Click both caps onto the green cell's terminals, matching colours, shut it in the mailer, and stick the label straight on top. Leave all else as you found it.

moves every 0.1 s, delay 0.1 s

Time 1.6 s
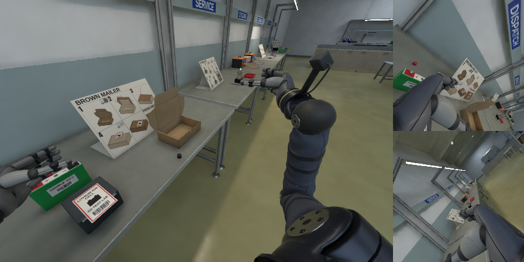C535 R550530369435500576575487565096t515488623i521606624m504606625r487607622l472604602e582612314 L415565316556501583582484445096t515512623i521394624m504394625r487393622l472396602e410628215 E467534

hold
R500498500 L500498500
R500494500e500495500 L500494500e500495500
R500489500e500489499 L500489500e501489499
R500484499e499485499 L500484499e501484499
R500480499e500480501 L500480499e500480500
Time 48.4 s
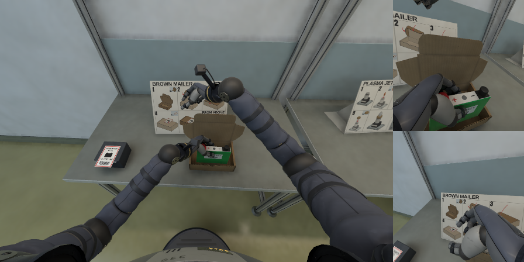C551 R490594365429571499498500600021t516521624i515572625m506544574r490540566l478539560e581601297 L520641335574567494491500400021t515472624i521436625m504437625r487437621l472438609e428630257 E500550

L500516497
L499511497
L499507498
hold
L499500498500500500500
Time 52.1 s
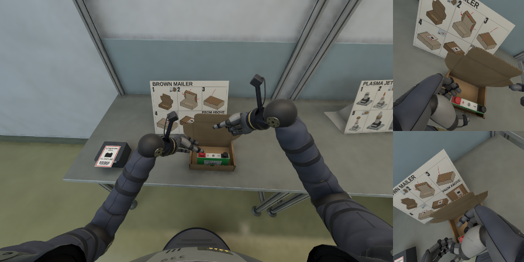C551 R525603338416553512547561564021t516521624i515572625m506544574r490540566l478539560e599613273 L504624331584554501535448422049t515485625i521422625m504422625r487422622l473419609e431630258 E500550

R527525479486514505500 L497492494481483495500e499494517
R525523480487513505500 L496492494481484495500e502494516
R522520482488511504500 L497492495483485496500e500494516
R517516487491509503500 L497494496487488497500e496493515
R511510492494506502500 L498497498492493498500e494494510
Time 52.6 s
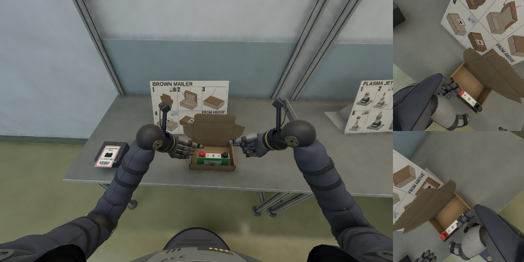C551 R540615327415548520552578534021t516521624i515572625m506544574r490540566l478539560e606617255 L502620328587548511548423458049t515485625i521422625m504422625r487422622l473419609e431628266 E500550

R504505496 L499499499496497499500
hold
hold
hold
hold
hold
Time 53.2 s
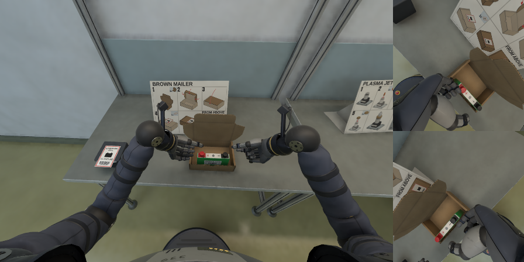C551 R542618325415548522552581527021t516521624i515572625m506544574r490540566l478539560e607617250 L502619328587548513549419468049t515485625i521422625m504422625r487422622l473419609e429626268 E500550

R500500501
L500500501
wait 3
Lt502499500i500498500
Lt525486499i501488500m500491502r500497500l500499500
Lt548464488i503459491m500472502r499483501l498493499
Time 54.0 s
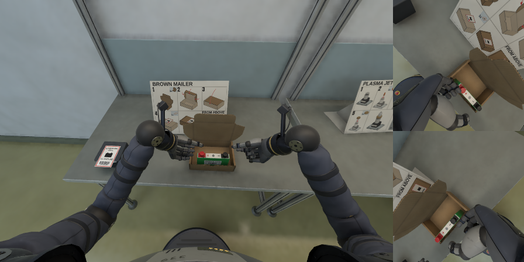C551 R542618325415548522553581527021t516521624i515572625m506544574r490540566l478539560e607617251 L502619328587548513549419468049t515485625i521421625m504422625r487422622l473419609e429626269 E500550

Lt550444471i505450482m500449494r498462496l494485496
Lt525434457i505453474m500440477r496447483l490471487
Lt492443460i503475481m500457477r497458480l491469481
Lt486468477i501489490m501484488r498477484l494476482
Lt491489491i500496495m501493493r499490491l497488489
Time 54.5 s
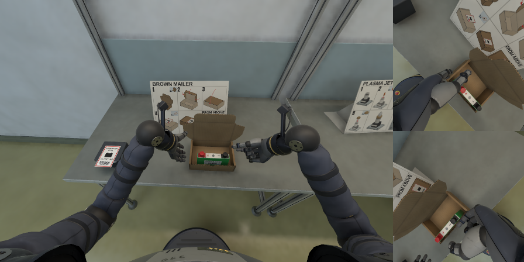C551 R542618325415548522553581527021t516521624i515572625m506544574r490540566l478539560e607617251 L502619328587548513549419468038t570410583i526361602m504354609r483367608l463390597e429626269 E500550

Lt494496499r499494494
Rt501501500i500502501 Ll499498498
Rt523513499i500514501m500499510r500499503 Lt496498500r500498498
Rt545532488i501542493m498519539r499504527l501499509
Rt549551472i507556481m496568548r494540553l494516537
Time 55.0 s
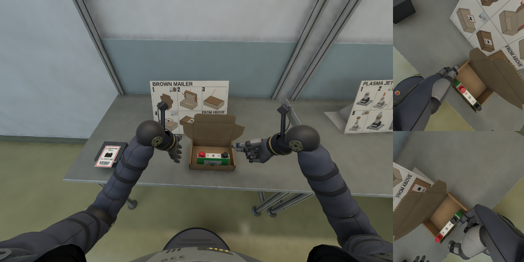C551 R542618325415548522553581527020t522524625i515577626m506543577r490540566l478539560e607617251 L502619328587548513549419468030t556396575i526357597m505347603r482355598l460377585e429626269 E500550

Rt526560458i510548476m499600520r492593535l484557540 Lt501500500
Rt495553461m501588486r493598501l480577517
Rt486532476i505511491r498563478l487561492 Lt499500500
Rt493513489i503507493m500513489l495528486 Lt497499500
Rt494504497m500504496r500505494l501508493
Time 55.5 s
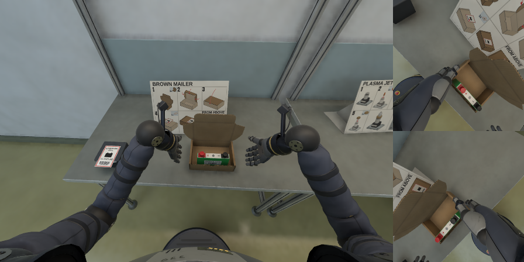C551 R542618325415548522552581527029t562600577i525639602m505650606r482640603l460611596e607617251 L502619328587548513549419468030t557397574i526357597m505347602r482355598l460377585e429626269 E500550

Rt496502500l500506494 Lm499508508
Lm499510509
Lm500509508
Rl500501499 Lm500507505
Rt501500500 Lm500506504
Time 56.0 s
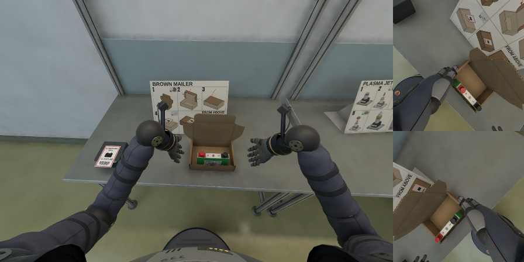C551 R542618325415548522553581527029t556604575i527643597m504654602r482645597l460622586e607617251 L502619328587548513549419468024t554396574i526357597m504356611r482355598l460377585e429626269 E500550

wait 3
Rt498501500
hold
hold
Rm500492508
Rm500490510
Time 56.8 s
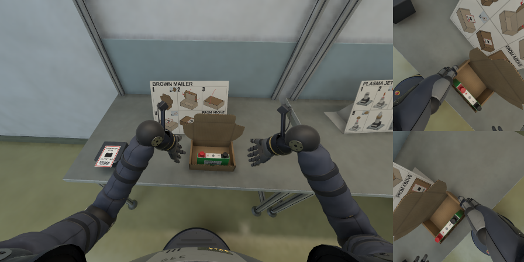C551 R542618325415548522553581527029t555604574i527643597m504653602r482645597l460623585e607617251 L502619328587548513549419468021t554396574i526357597m504362615r482355598l460377585e429626269 E500550

Rm500491508
Rm500493505
Rm500495503
Rm500496503
hold
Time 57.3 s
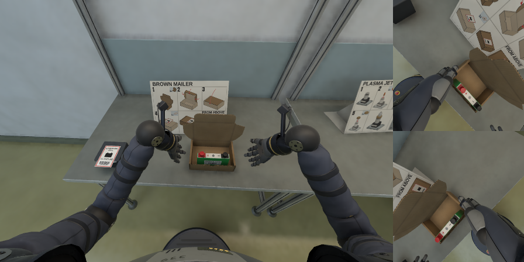C551 R542618325415548522553581527022t555604574i527643597m504640614r482645597l460623585e607617251 L502619328587548513549419468021t554396574i526357597m504362615r482355598l460377585e429626269 E500550

hold
hold
R494506502500500501500 L506506501
R488512505 L512513503500500499500
R484516507500499502500 L516517504500500498500
R484518508 L518517504500500498500e501500500
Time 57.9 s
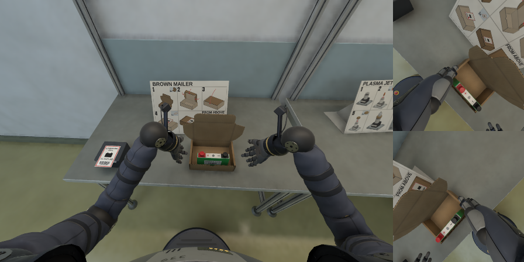C551 R540621326415547522552581527021t555604574i527643597m504638615r482645597l460623585e605619251 L504621329587547513549419468021t554396574i526357597m504362615r482355598l460377585e431627268 E500550

R485517506500499501500 L518516504e495497505
R486514505500499501500 L515514503500500499500e499498504
R484509503 L515509501e506500502
R482503502 L517504500e506498507
R482501501 L518501500e503495512
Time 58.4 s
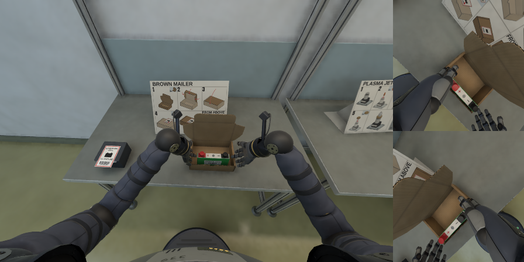C551 R531629329413545520549583528021t555604574i527643597m504638615r482645597l460623585e599622252 L514629330588545513547418468022t554396574i526357597m504362615r482355598l460377585e432627268 E500550

R483502502m499497501 L519501500m500506504e506496510
R487501507m499492505 L515500506m500515511
R492500513m499487510 L510500512m500518513
R495501516 L508501516
R495503516500499503500 L507502516
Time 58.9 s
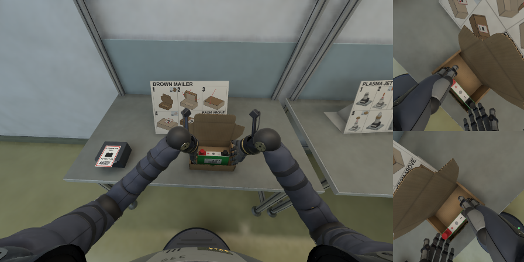C551 R526629333415548522552581527027t555604574i527643597m504649605r482645597l460623585e595623258 L519630333586548514550420468027t554396574i526357597m504351605r482355598l460377585e435624275 E500550

R495504515 L507503514500502496500m500518514
R495506514 L508505513500501496500
R495508512500500503500 L508507512500501496500
R495511511 L508510511
R495513508 L507512509
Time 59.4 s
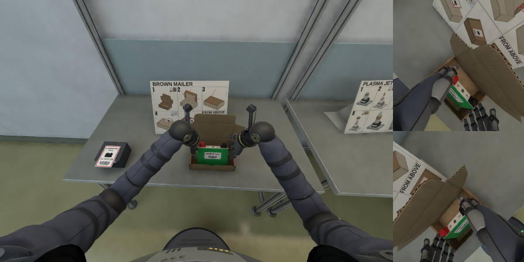C551 R526632341415548522553580527027t555604574i527643597m506650605r482645597l460623585e592623262 L519632342586549514551420468027t554396574i526357597m505351605r482355598l460377585e437622278 E500550

R494514505499499503500 L507513506499501497500
R494515503 L507514502
R494515502 L507514501
R494515502500500503500 L506514501e500502496
R494514503 L506514502e500502498
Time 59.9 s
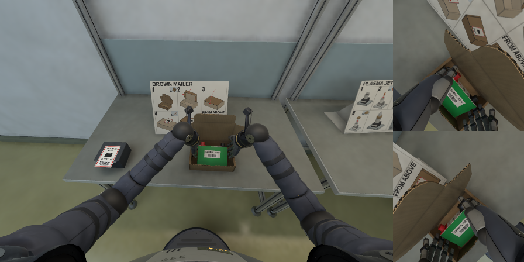C551 R526640345416549522554580527027t555604574i527643597m504651604r482645597l460623585e590624262 L520640346586550514552420468027t554396574i526357597m505351606r482355598l460377585e437623278 E500550

R493514503 L506514503500500497500
R493513503500499502500 L507513502500500498500
R494510502500501498500 L507509501501499502500
R496506500500502495500 L507505499501498505500
R497504500500501497500 L506502499
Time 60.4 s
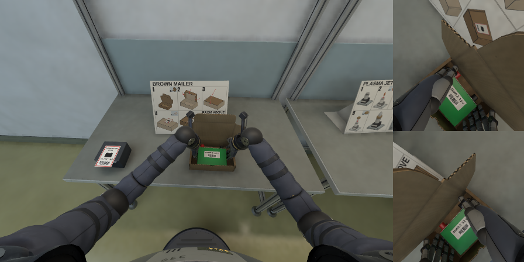C551 R525647347418552523557578526028t555604574i527643597m503651604r482645597l460623585e588624262 L520648348584553516555422469026t554396574i526357597m504353607r482355598l460377585e439623278 E500550

L505500499500500499500
hold
hold
Rm501503497r500499501 Lt501500500m500491492
R498498499m502504496r501499501 L505497498m500490491
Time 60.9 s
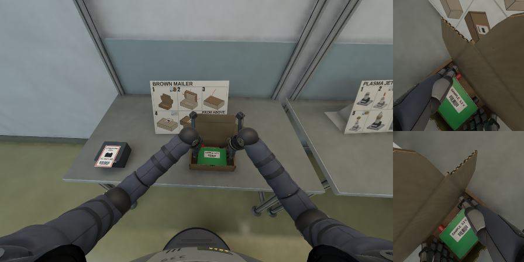C551 R525648348421557524561575525026t555604574i527643597m503648606r482645597l460623585e587624263 L520649348581556517559425469025t554396574i526357597m504355609r482355598l460377585e440623278 E500550

R500491499m502504496r501500500 L502492499m500491491
R503481499m501502498r500501500 L497486500t501500500m500497497
R503471500m500502498 L497478500m500501501
R501466499501499500500m500501499e505492512 L498471500t499500500
R500473496506495496500 L500467499501500499500
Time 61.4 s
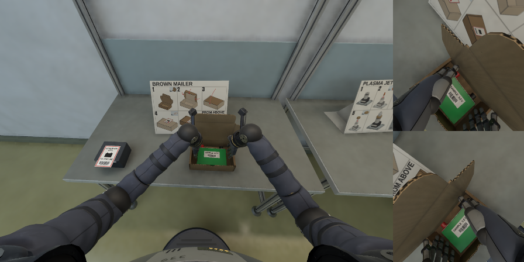C551 R525640347420555524559576525029t555604574i527643597m505653602r482645597l460623585e588623265 L521643348582555517557424469031t556396574i526357597m504345600r482355598l460377585e440622279 E500550

R499484493512491491500m500500501 L501465497503500498500t499500500e499494509
R499496491515488489500r500500499 L501462493508499496500t501500500e495498503
R499504490516487488500 L501459489513498494500e493502495
R498508489517486487500m500501499r500500499 L502458486515498492500e493505491
R498508489518486487500 L502458486517498491500e494506490
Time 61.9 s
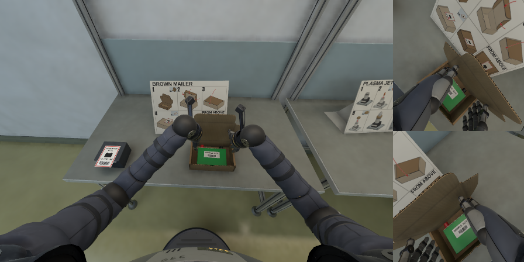C551 R525634344425562523564558550029t555604574i527643597m505654602r482645598l460623585e594621264 L521623345585548524553425461030t556396574i526357597m504346602r482355598l460377585e439620281 E500550

R498509489518486487500 L502458486517497491500t501500500e495506491
R498509489517487487500 L502458486517497491500e497505492
R499509489517487487500 L503458486517498491500t499500500e499504493
R499509489517486487500 L503458487517497491500t497499500e501504494
R498509489517486487500 L503458490518497491500t496499500e503503495
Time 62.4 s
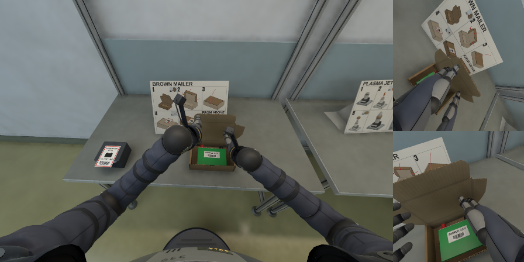C551 R525639338436572527557520580030t555604574i527643597m505655600r482645597l460623585e603619255 L522598338589523540544433441030t557397574i526357597m504346602r482355598l460377585e437623277 E500550

R498509489517487488500 L504462497519497491500t499500500e503503496
R499509489517487488500 L506473514517498491500e501501499
R499509490517487487500 L507485530514498492500e500499502
R499510491517487487500 L505496537510498494500e500497505
R499510494516487488500 L503504536505499497500
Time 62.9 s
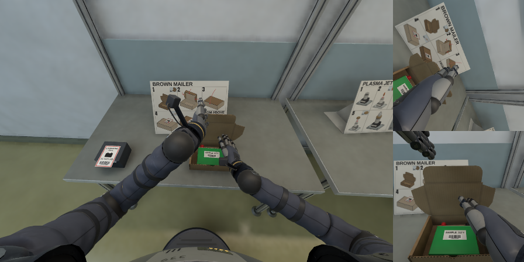C551 R524644332447577536534480592030t555604574i527643597m505655600r482645597l460623585e609617248 L525580342588494547538448423030t555396574i526357597m504346602r482355598l460377585e438623277 E500550

R499507502512490492500 L502508533502500499500
R500506510508494495500 L501508529
R500503516504497497500 L500508524e500494508
R501502517 L499507520e499495507
R500501510 L499504511e500497504
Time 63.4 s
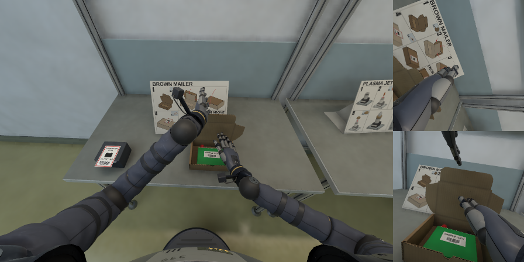C551 R524648335452576544514458590030t555604574i527643597m505655600r482645597l460623585e610616246 L526583359588489547536451421030t555396574i526357597m504346602r482355598l460377585e438621281 E500550

R500500503 Le501499502
Rm499498502 L500499499500499500500
Rm499500500
hold
Rm500499500 L500501501i499506507
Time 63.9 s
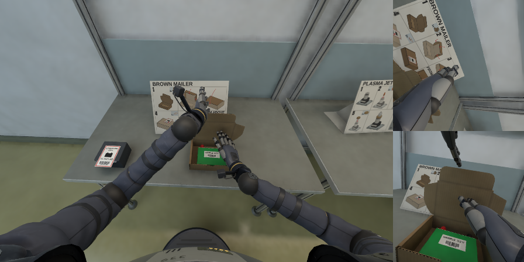C551 R524648338452576543514458590029t555604574i527643597m504654602r482645597l460623585e610616248 L526583362587489547537451421030t555396574i526357597m504346602r482355598l460377585e438620282 E500550

Rm501500500 Li498505506
Rm500499501 Li498505506
Li498505506
Rm500499501 Li499506506
Li499508507
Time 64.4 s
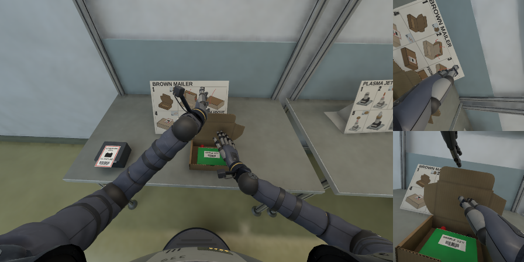C551 R524648338452576543514458590029t555604574i527643597m504654602r482645597l460623585e610616248 L526584362587489548537451421027t555396574i524363604m504346602r482355598l460377585e438620282 E500550

Li499510508
Li499510507
Li499509506
hold
hold
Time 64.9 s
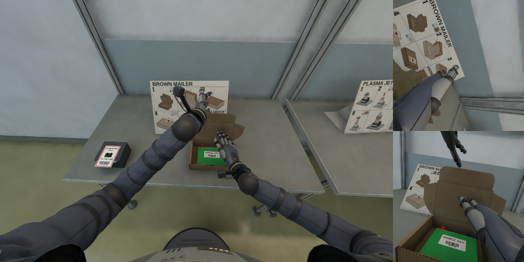C551 R524648338452576543514458590029t555604574i527643597m504653602r482645597l460623585e610616248 L526584362587489548537451421020t555396574i523377616m504346602r482355598l460377585e438620282 E500550

Ri498494507
Ri498495506
Ri498495506
Ri498494507
Ri499492508
